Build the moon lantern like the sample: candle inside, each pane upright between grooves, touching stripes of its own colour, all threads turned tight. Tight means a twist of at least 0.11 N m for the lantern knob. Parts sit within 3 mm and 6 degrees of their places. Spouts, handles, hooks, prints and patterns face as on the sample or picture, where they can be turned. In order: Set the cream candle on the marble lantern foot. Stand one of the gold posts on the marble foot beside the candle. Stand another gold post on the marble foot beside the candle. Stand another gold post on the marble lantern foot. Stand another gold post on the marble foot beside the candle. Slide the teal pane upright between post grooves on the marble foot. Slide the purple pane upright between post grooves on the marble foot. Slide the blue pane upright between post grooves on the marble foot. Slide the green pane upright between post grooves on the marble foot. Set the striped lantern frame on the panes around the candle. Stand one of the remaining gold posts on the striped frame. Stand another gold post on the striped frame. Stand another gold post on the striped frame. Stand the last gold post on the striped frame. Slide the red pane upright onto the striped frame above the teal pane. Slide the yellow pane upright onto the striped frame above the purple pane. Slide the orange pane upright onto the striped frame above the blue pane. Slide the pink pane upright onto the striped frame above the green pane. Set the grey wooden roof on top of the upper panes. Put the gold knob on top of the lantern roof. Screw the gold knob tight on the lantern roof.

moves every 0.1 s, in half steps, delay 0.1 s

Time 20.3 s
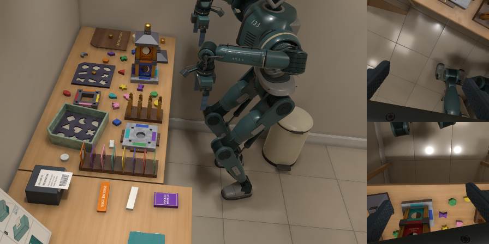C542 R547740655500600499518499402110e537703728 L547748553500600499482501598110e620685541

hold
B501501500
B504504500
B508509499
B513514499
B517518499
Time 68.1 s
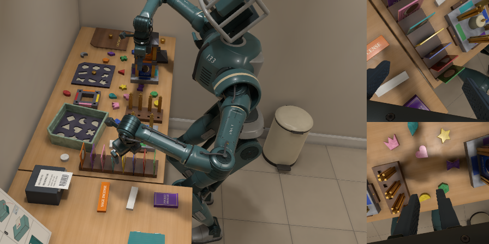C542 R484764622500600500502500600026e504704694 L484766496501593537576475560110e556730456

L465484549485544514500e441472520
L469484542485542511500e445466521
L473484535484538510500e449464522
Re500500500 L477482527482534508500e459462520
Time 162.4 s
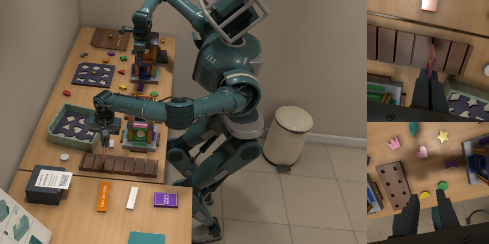C542 R483758622500600500503500600026e505701694 L460778514500600498400500509002e522702479

L537390537500554500500
L550398546500568500500
L558410555500580500500
L564424560500588500500e517470502
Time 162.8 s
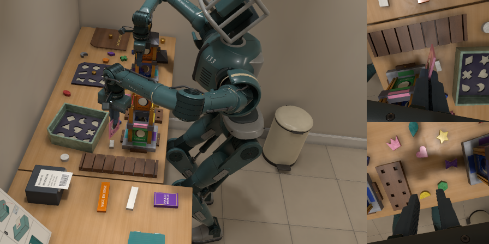C542 R483758622500600500503500600026e505701694 L469755522499600499413500550002e528692477

L566438564498592499500e512474505
L566448564500594497500e506478508
L561456561501588498500e502482510
L558462555501580498500e499486510
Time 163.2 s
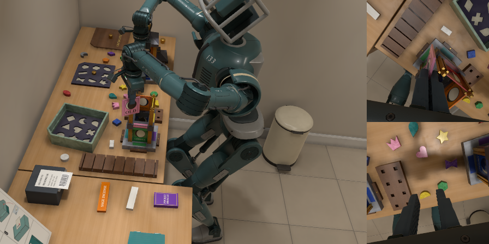C542 R483758622500600500503500600026e505701694 L483742536499600499464501593002e531686478

L543472542500560500500e498490509
L526482525500538500500e499494507
L511492512501518498500
hold
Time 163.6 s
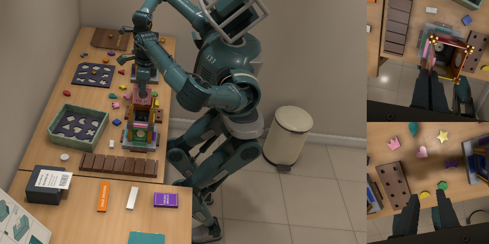C542 R483758622500600500503500600026e505701694 L491736544499600499503501600002e531683480

hold
hold
L500510500
L501522498
L500528497
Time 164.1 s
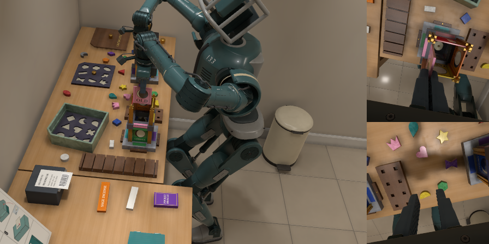C542 R483758622500600500503500600026e505702694 L491737544500600500503501600002e530684480

L498530499
L500534500
L500540500
L500552500
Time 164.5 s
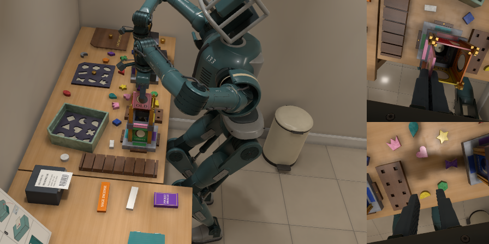C542 R483758622500600500503500600026e505702694 L491744544500600499503501600002e529687479

L500566500e490520497
L500566500
L502556501
L500540500
